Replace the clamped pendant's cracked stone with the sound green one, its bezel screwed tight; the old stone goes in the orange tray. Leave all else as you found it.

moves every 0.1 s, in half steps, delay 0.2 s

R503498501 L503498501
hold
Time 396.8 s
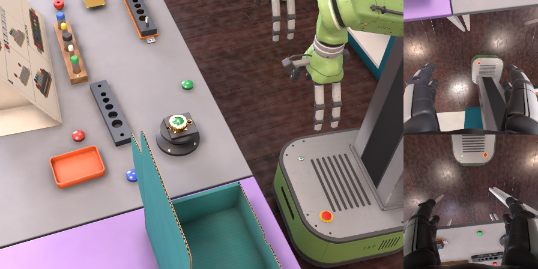C550 R555725531500600500522500403126t518426647i518574647m482574647r482426647e612678580 L571725461500600500478500597126t518574647i518426647m482426647r482574647e640684489

hold
R501500502
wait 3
B501499501
B505496506
B511490513
L498500504 B518483522
B525477530
B532472538
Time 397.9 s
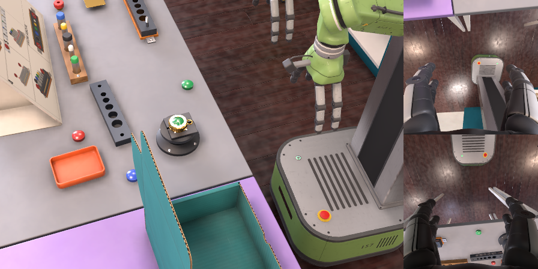C550 R553724530500600500525500403126t518426647i518574647m482574647r482426647e609678580 L571725461500600500475500597126t518574647i518426647m482426647r482574647e638684491

B538467544
B543462550
B547459555
B550457559
B553455562
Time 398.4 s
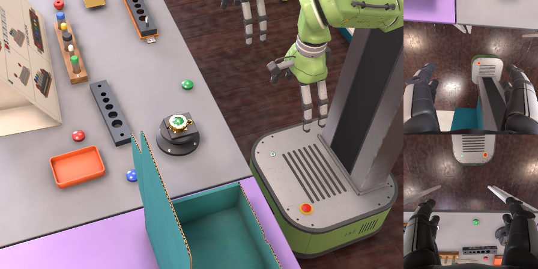C550 R533725527500600500539500408126t518426647i518574647m482574647r482426647e584678585 L561725461500600500461500592126t518574647i518426647m482426647r482574647e625684500

R500500500 B555454563
B556453564
B555453564
B554454564
B552456561
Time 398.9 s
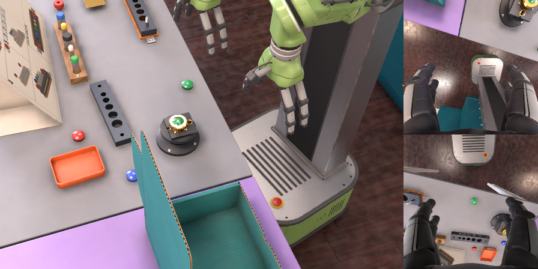C550 R504725514500600500561500421126t518426647i518574647m482574647r482426647e536678582 L547725458500600500439500579126t518574647i518426647m482426647r482574647e598684511

B549458557
B545461552
B540465547
B534470541
B528475534
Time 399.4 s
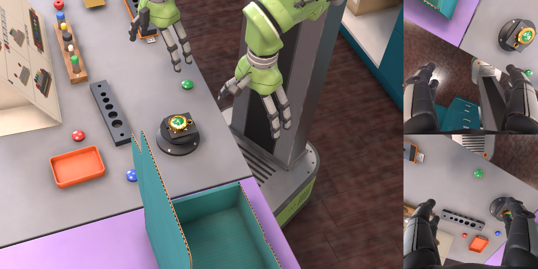C550 R484725500500600500575500433126t518426647i518574647m482574647r482426647e506678574 L537725452500600500426500567126t518574647i518426647m482426647r482574647e580684514

B522480526
B515486518
B509493510
hold
hold
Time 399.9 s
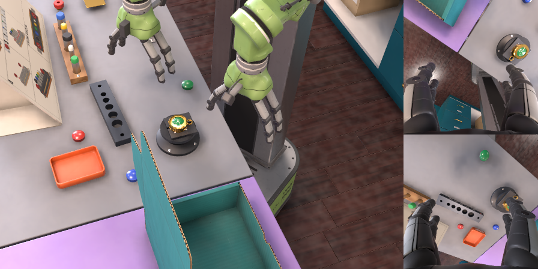C550 R475725491500600500581500441126t518426647i518574647m482574647r482426647e488678566 L533725449501600500419500559126t518574647i518426647m482426647r482574647e567684515

hold
hold
hold
hold
R493502504500506500500t500505500i500495500m500495500r500505500 L487502505500502500500t500495500i500505500m500505500r500495500
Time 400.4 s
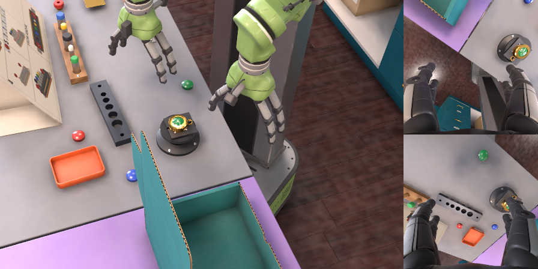C550 R476725490500600500581500441126t518426647i518574647m482574647r482426647e487678565 L534725449500600500419500559126t518574647i518426647m482426647r482574647e566684515

R490506506500512500500t500508500i500493500m500493500r500507500 L478506511500506500500t500492500i500508500m500508500r500492500
R486508508500518500500t500512500i500489500m500489500r500511500 L470512516500510500500t500488500i500512500m500512500r500488500e498498501
R482510508500522500500t500502501i500496501m500496501r500504501 L460516519500512500500t500497501i500505502m500505502r500495502e497494499
R476514510500528500500t500510502i500484503m500484503r500516503 L448520522500516500500t500490502i500517503m500517503r500483503e493492497
R469516511500532500500t500499499i500498499m500498499r500502499 L437522523498518501500t500501499i500503499m500503499r500497499e491498493
